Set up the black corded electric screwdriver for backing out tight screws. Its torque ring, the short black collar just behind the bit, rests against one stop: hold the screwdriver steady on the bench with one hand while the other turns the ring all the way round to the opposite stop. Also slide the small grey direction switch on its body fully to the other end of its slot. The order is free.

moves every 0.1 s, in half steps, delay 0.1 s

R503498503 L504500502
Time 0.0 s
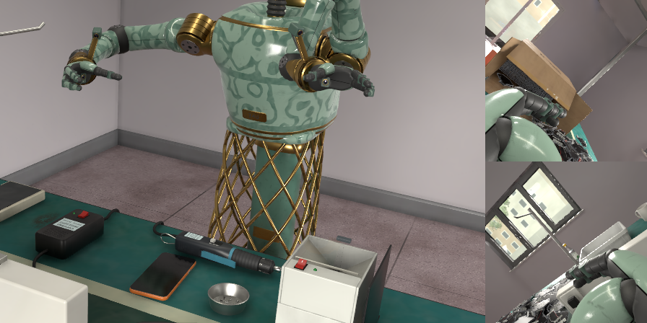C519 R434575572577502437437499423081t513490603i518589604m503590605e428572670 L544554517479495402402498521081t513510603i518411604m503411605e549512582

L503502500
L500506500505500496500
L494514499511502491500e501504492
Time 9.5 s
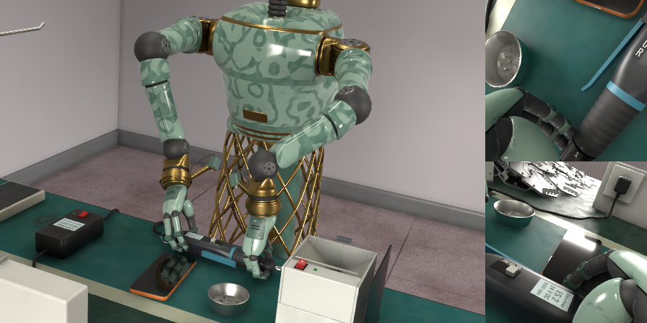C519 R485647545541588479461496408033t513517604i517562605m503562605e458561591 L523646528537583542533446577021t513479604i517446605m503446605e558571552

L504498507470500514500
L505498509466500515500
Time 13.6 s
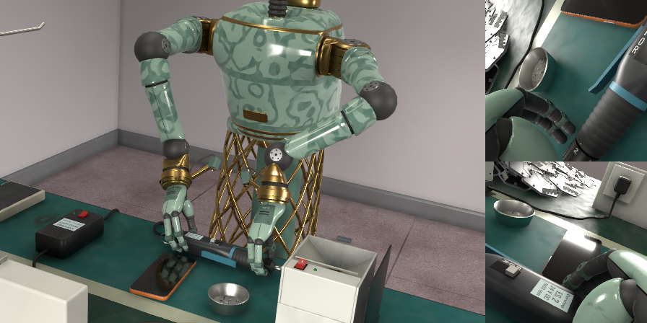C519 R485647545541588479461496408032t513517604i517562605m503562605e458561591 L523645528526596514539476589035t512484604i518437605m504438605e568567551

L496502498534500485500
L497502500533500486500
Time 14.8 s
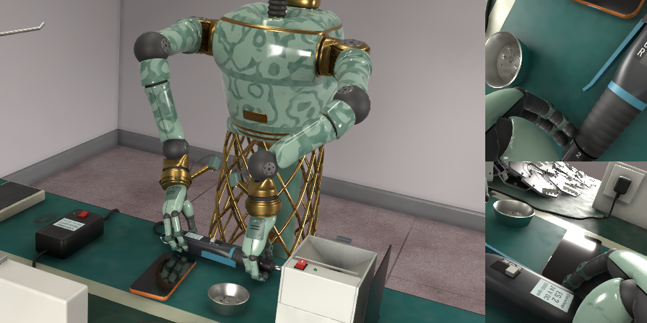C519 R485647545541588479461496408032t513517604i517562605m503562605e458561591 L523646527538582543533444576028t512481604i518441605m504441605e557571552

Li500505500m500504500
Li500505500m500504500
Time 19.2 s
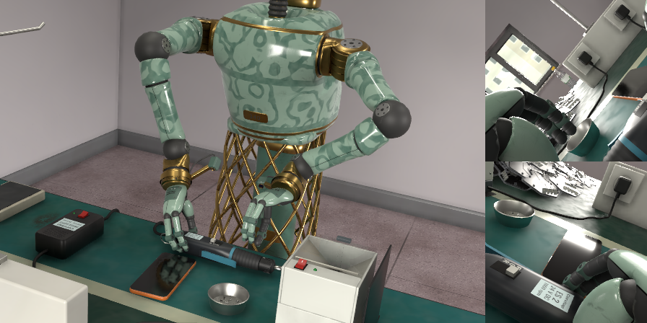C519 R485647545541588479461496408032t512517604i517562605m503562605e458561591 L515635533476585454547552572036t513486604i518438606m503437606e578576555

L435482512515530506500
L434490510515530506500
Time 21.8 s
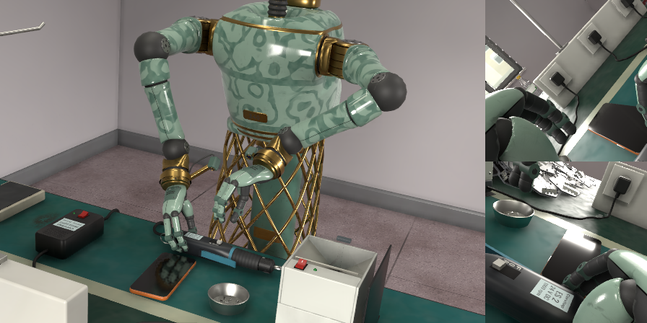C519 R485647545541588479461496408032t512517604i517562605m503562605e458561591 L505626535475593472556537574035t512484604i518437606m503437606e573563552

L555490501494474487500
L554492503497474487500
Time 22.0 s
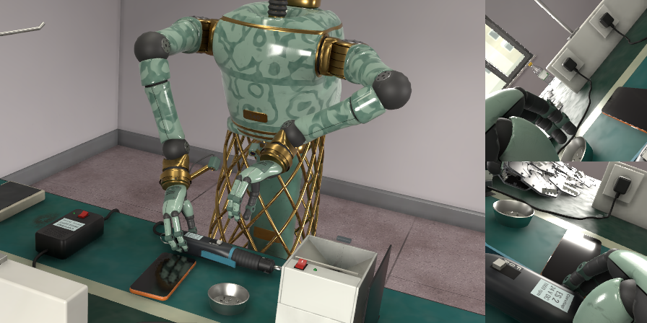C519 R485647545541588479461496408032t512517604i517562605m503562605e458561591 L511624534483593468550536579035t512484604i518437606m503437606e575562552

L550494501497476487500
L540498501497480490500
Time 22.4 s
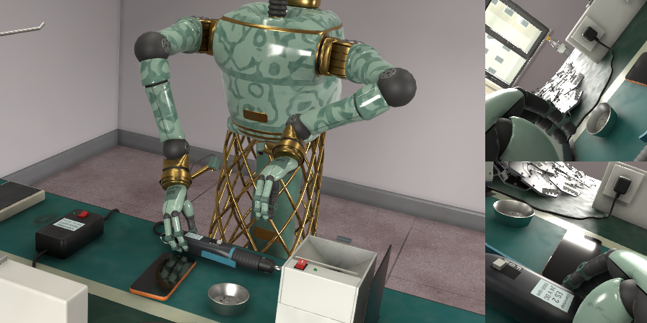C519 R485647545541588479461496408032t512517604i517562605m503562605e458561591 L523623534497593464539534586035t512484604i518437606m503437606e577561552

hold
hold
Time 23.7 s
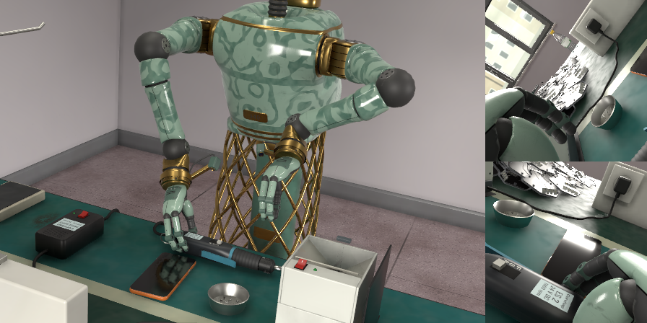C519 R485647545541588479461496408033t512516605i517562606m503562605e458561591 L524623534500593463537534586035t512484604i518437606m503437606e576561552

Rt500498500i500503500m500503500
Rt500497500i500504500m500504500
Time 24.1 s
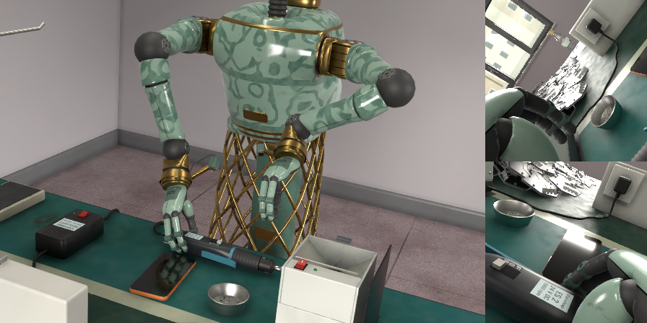C519 R485647545541588479461496408040t512513605i517566606m503566606e458561591 L524623534500593463537534586035t512484604i518437606m503437606e576561552

Rt500496500
hold
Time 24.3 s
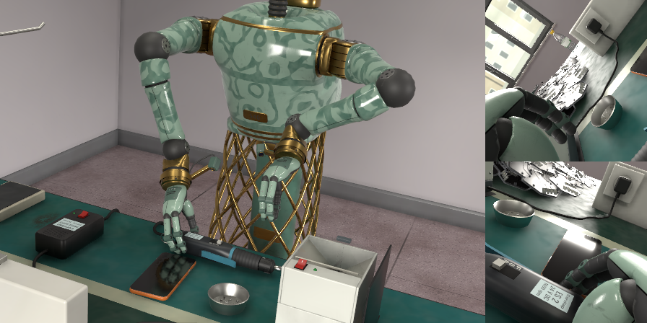C519 R485647545541588479461496408050t512508605i517570606m503570605e458561591 L524623534500593463537534586035t512484604i518437606m503437606e576561552

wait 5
R500490503
R498474504
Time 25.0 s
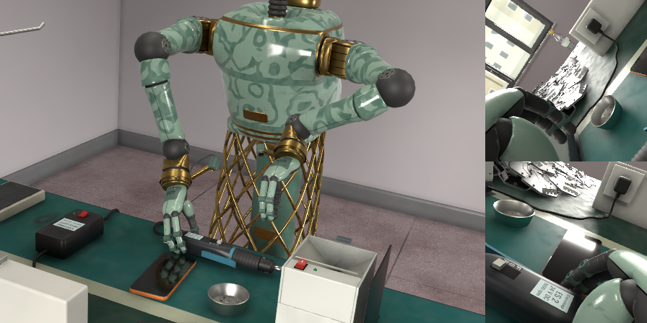C519 R485647545541588479461496408051t512508605i517571606m503571605e458561591 L524623534500593463537534586035t512484604i518437606m503437606e576561552

R492454506
R483436511
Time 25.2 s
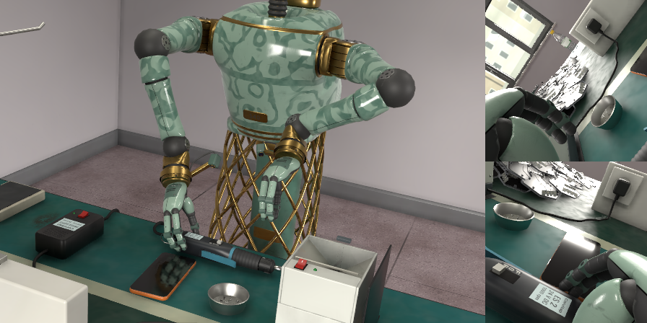C519 R485644545541588479461496408051t512508605i517571606m503571605e458558591 L524623534500593463537534586035t512484604i518437606m503437606e576561552

R474426516
R468426521
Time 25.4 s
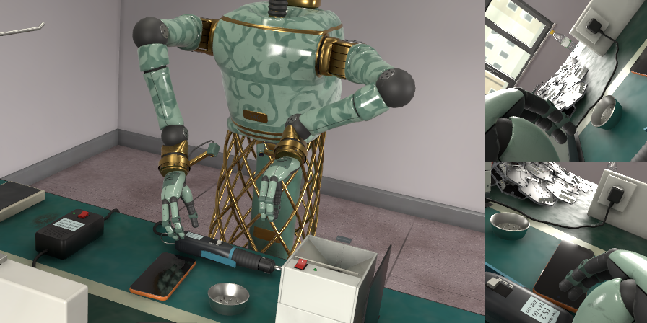C519 R484637546541589479461496408051t512508605i517571606m503571605e456552592 L524623534500593463537534586035t512484604i518437606m503437606e576561552

R470438520
R476458515
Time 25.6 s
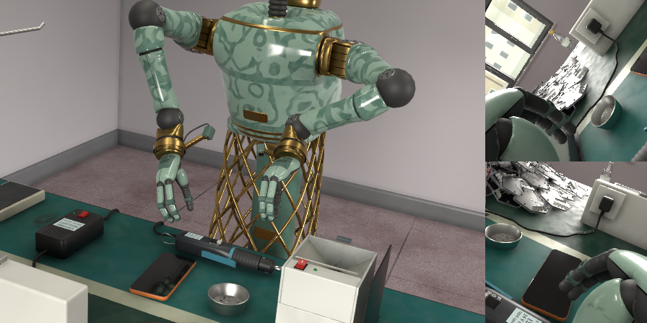C519 R480629548541588479461496408051t512508605i517571606m503571605e453544596 L524623534500593463537534586035t512484604i518437606m503437606e576561552

R484476508
hold
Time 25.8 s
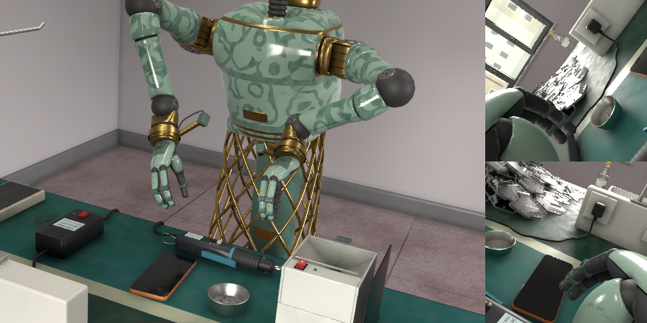C519 R477624549541588478461496408051t512508605i517571606m503571605e451539599 L524623534500593463537534586035t512484604i518437606m503437606e576561552

R498498504
R500500503
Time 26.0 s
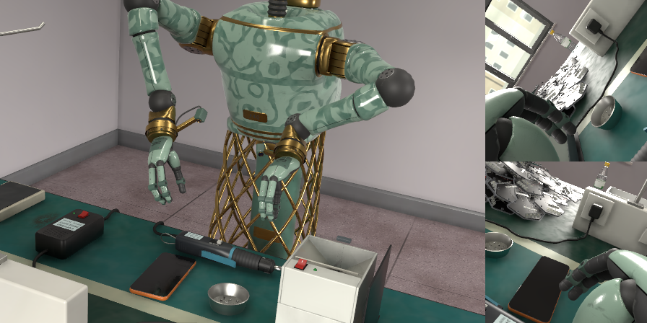C519 R476623550542588479461496408051t512508605i517571606m503571605e451538600 L524623534500593463537534586035t512484604i518437606m503437606e576561552

hold
hold
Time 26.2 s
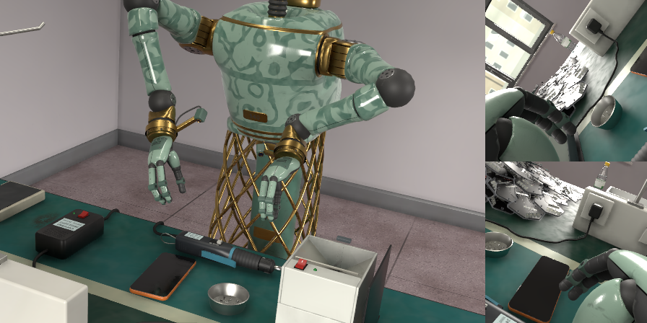C519 R476623550541588479461496408051t512508605i517571606m503571605e450538600 L524623534500593463537534586035t512484604i518437606m503437606e576561552

hold
hold
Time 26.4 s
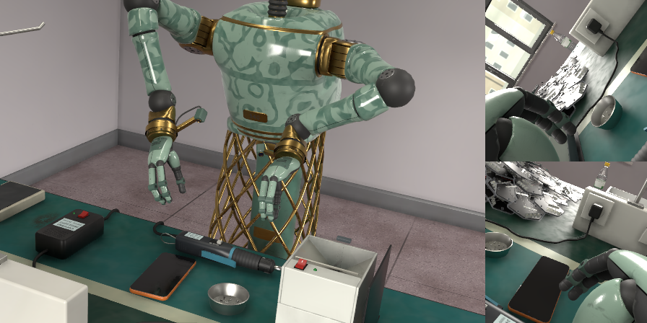C519 R476623550541588479461496408051t512508605i517571606m503571605e450538600 L524623534500593463537534586035t512484604i518437606m503437606e576561552

hold
hold
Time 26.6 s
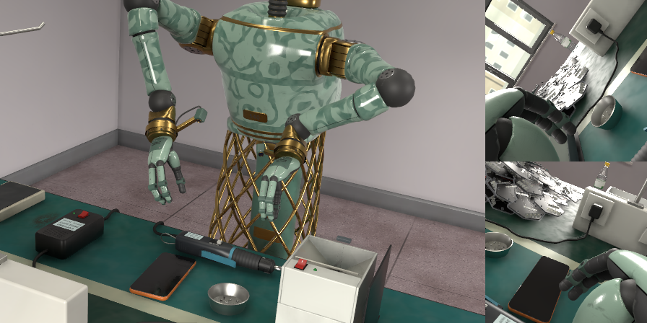C519 R476623550541588479461496408051t512508605i517571606m503571605e450538600 L524623534500593463537534586035t512484604i518437606m503437606e576561552

hold
hold
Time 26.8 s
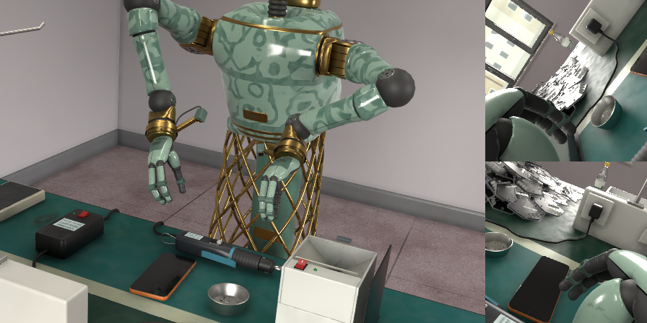C519 R476623550541588479461496408051t512508605i517571606m503571605e450538600 L524623534500593463537534586035t512484604i518437606m503437606e576561552

done
